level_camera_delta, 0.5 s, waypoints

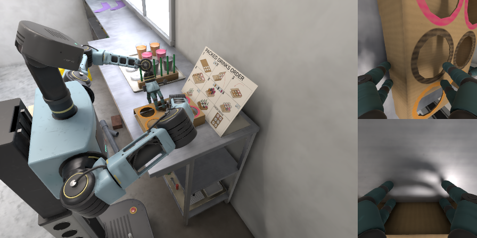R -1 794 684, 0 100 0, -88 0 -47, 84, tips 18 -50 132, 19 50 131, -19 50 131, -19 -50 131. L -109 761 874, 24 85 -46, 40 -52 -76, 90, tips 19 52 131, 19 -54 131, -19 -55 131, -19 53 131. Base. Camera 1698, 1 70 71, 100 -1 0

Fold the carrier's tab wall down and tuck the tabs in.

R500500501500500500500i500500500m500500501r500500500 L506496488502500501484t500500500i500506501m500507501r500499500 B500500500
